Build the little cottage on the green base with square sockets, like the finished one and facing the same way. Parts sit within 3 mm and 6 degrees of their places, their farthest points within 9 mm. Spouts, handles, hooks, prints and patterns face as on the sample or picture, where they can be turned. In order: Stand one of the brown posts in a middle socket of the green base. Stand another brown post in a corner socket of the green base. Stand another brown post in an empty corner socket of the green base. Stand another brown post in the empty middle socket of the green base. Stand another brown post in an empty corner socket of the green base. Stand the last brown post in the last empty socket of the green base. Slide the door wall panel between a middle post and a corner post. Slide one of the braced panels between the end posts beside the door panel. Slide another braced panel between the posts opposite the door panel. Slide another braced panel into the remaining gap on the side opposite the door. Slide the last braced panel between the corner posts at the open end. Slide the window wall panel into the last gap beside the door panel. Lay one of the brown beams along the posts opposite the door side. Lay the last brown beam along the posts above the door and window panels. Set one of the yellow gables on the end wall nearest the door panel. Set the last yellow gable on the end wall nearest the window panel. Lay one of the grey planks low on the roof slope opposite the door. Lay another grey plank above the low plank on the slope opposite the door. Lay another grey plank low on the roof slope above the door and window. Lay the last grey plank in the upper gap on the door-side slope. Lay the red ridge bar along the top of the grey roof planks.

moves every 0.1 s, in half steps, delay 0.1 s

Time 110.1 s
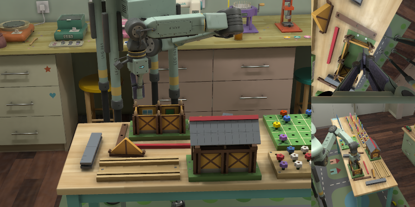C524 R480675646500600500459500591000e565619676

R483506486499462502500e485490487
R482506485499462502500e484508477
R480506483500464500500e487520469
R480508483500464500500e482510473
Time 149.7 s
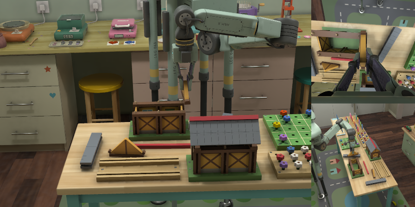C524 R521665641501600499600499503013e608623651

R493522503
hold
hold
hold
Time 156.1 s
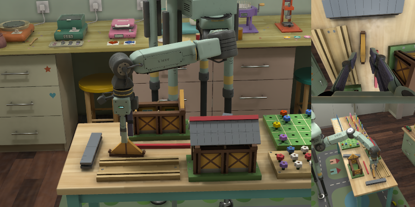C524 R469692600499600500513500599036e553627634

R500530500
R500514500
hold
hold
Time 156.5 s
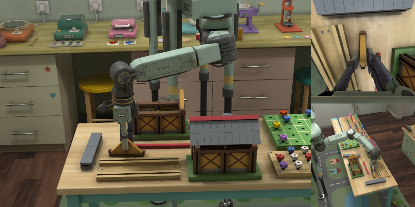C524 R469699600500600500513500599021e553630633

R500500500500500500479
hold
hold
hold
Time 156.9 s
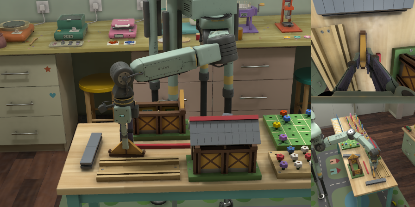C524 R469699600500600500513500599014e553630633

hold
hold
hold
hold
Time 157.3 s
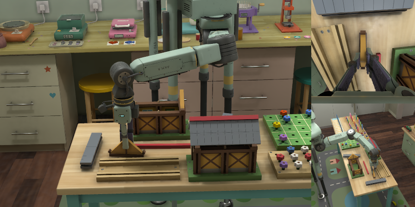C524 R469699600500600500513500599013e553630633

R500476500
R500450500
R503422510
R504412522500502500500
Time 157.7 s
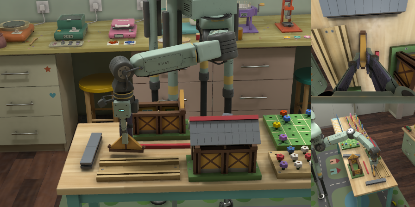C524 R469692600499600500513500599013e553628633

R504426530500512500500
R504450532500524500500
R505472531501532498500
R504482525501536498500
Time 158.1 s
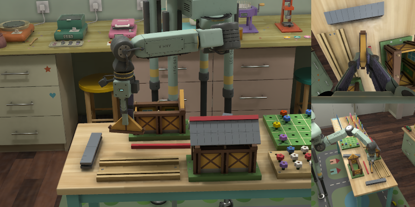C524 R470678606499600500524500597013e556620635

R504482525500538500500
R504482525500538500500
R505482528500538500500
R505484531500536500500
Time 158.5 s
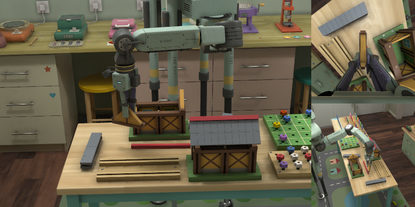C524 R471675612499600500550500587013e558619636

R506482533500536500500
R506482536501538498500
R506482536501538498500
R505482538500538500500
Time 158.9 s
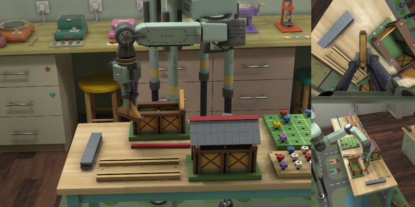C524 R473671619500600500572500570013e561617636

R505482538500538500500
R506482536500538500500
R506482536501538498500
R506484533501536498500
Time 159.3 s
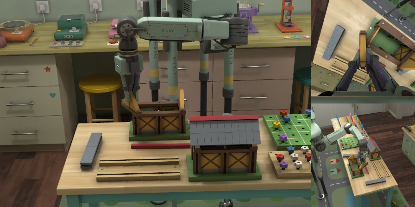C524 R474667627500600499588501547013e563616637

R504488530500536500500
R504490525502538501500
R504492522502538501500
R504494522501536498500
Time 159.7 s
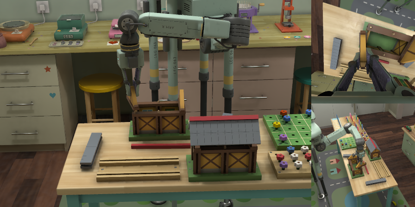C524 R475664633499600500598501521013e564617637

R505498528500532500500
R505502538500526500500
R506518533500514500500
R504530522
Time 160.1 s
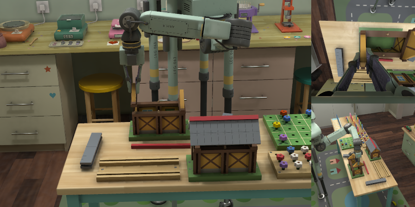C524 R476665639499600500600501500013e565618637

R501526508
R500510503
hold
hold
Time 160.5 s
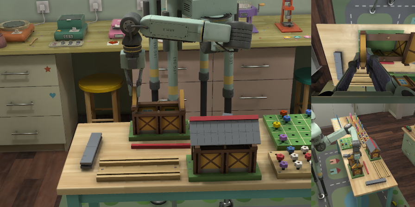C524 R476669641500600500600500499013e566620636

R500508500500500497500
R500516503499500494500
R499518502
R499516502
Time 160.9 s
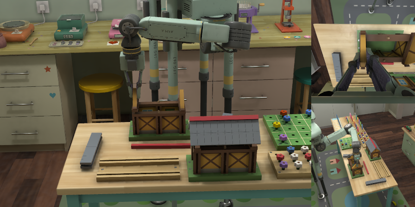C524 R477671641502600500600498499013e565620636

R500518500
R500520500
R500520500501500498500
R500516500
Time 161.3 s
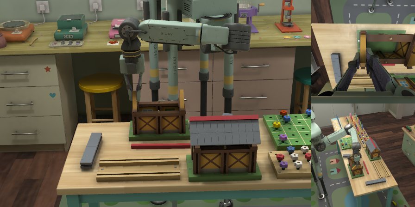C524 R476674641502600499600498499013e565621635

R500516500
hold
hold
R500508500
R500500500500500500515
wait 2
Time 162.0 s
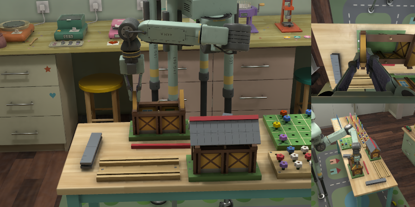C524 R476674641502600500600498499013e565621635

R500498500
hold
hold
hold
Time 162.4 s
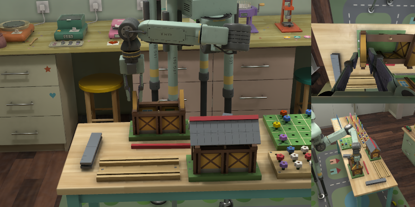C524 R476674641502600500600498499028e565621635

hold
R500482500
R500464500
R498452499
R495450497500500500530
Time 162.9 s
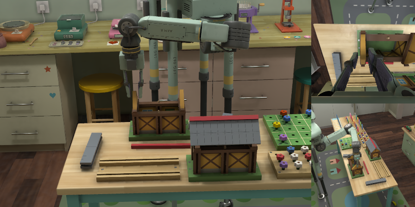C524 R476669641502600499600498499028e564619636

R483458483
R464472465500502500500
R446502448502504501500
R437530433
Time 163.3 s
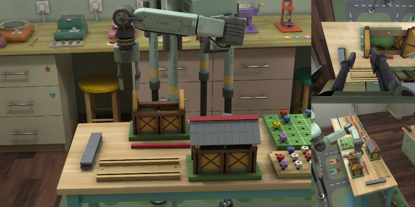C524 R471661637502600500600498498045e560616637

R433548428500504500500
R432550430499504502500
R432550433
R433552431498504503500
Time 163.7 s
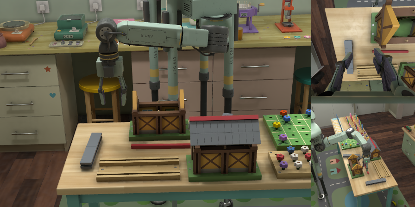C524 R457670622502600501600498496058e546622636

R435556432
R438562435498504503500
R448574446
R460586460
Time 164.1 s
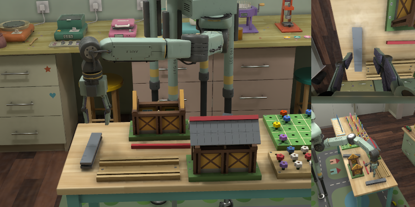C524 R444682608501600501600499493058e530630637

R477574477
R491556489
R498532496
hold
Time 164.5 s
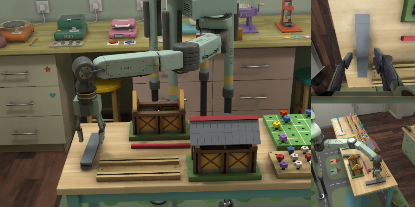C524 R439696604500600501600500493058e522638639

hold
hold
R498512499500502500500
R497524498498502499486
